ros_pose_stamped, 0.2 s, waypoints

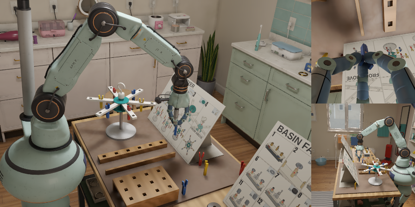R 476 -140 193, 0 1 -100, 64 77 1, 6, tips 0 -11 146, 9 5 147, -10 5 147. Base. Camera -153 -1123 910, 41 77 -48, 90 -44 6
pose: {position: {x: 0.4757, y: -0.1404, z: 0.1927}, orientation: {x: -0.339, y: -0.941, z: -0.003, w: 0.002}}
gripper: {position: 0.0062}
thumb: {thumb_x: 0.0000, thumb_y: -0.0112, thumb_z: 0.1461}
index: {index_x: 0.0093, index_y: 0.0050, index_z: 0.1466}
middle: {middle_x: -0.0103, middle_y: 0.0052, middle_z: 0.1467}
base: {forward: 0.0000, left: 0.0000, turn_left: 0.000}

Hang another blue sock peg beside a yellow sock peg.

pose: {position: {x: 0.4734, y: -0.1081, z: 0.2227}, orientation: {x: -0.162, y: -0.987, z: -0.005, w: 0.006}}
gripper: {position: 0.0000}
thumb: {thumb_x: 0.0000, thumb_y: -0.0083, thumb_z: 0.1447}
index: {index_x: 0.0042, index_y: 0.0023, index_z: 0.1444}
middle: {middle_x: -0.0052, middle_y: 0.0028, middle_z: 0.1444}
